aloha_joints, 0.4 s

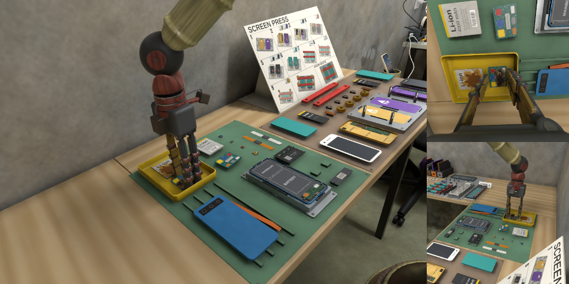R joints -16 64 19 48 1 49 -47, 765 220 25, -2 1 -100, -88 47 2, 45. Torso joints 340. Camera 479 691 437, 34 -78 -52, -93 -35 -9
[-0.284, 1.115, 0.340, 0.843, 0.020, 0.854, -0.815, 0.34, 0.340]

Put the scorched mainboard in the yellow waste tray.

[-0.283, 1.115, 0.340, 0.843, 0.020, 0.853, -0.816, 0.45, 0.340]
